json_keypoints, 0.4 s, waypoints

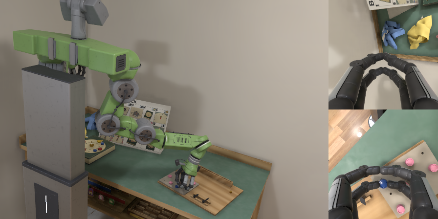R 293 -427 842, -24 24 -94, 70 71 0, 0, tips 19 -11 126, 18 2 124, -18 15 130, -18 -15 130. L 530 424 1190, 52 1 -85, -84 17 -51, 0, tips 19 4 146, 18 -5 145, -18 -5 146, -18 4 146. Base. Camera -1028 -926 1816, 84 40 -37, 46 -88 9
{"right": {"points": [322.3, -456.0, 954.6, 286.2, -434.2, 841.8, 300.2, -419.9, 841.8], "thumb": [18.7, -11.3, 126.0], "index": [18.4, 1.7, 124.3], "middle": [-18.4, 15.1, 130.1], "ring": [-18.4, -15.2, 130.1]}, "left": {"points": [467.7, 423.6, 1292.2, 521.9, 426.1, 1184.7, 538.7, 422.8, 1195.0], "thumb": [18.7, 4.3, 146.3], "index": [18.4, -4.7, 145.3], "middle": [-18.4, -4.7, 145.8], "ring": [-18.4, 4.4, 145.9]}, "base": [0.0, 0.0, 0.000]}

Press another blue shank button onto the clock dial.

{"right": {"points": [368.9, -399.5, 991.7, 333.7, -376.5, 878.9, 348.3, -362.9, 878.8], "thumb": [18.8, -10.4, 125.4], "index": [18.4, -0.4, 122.6], "middle": [-18.4, -1.9, 120.1], "ring": [-18.4, 1.8, 120.1]}, "left": {"points": [467.4, 424.4, 1292.1, 521.7, 426.8, 1184.6, 538.5, 423.4, 1194.8], "thumb": [18.6, -25.6, 126.3], "index": [18.4, 34.5, 116.2], "middle": [-18.4, 34.3, 115.8], "ring": [-18.4, -34.6, 115.9]}, "base": [0.1, 0.1, 0.000]}
